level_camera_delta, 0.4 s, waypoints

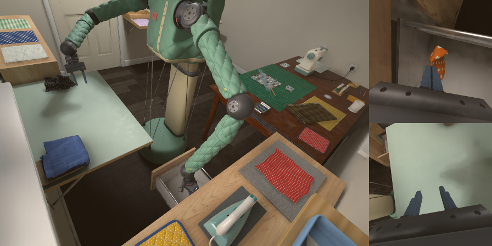R -551 739 1034, 37 80 -47, -84 7 -54, 44. L 236 1124 508, 29 89 -36, -55 46 69, 2. Base. Camera 1663, 11 69 72, 99 -16 0

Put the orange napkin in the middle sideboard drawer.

R500500500500500500500 L522526471497500497498
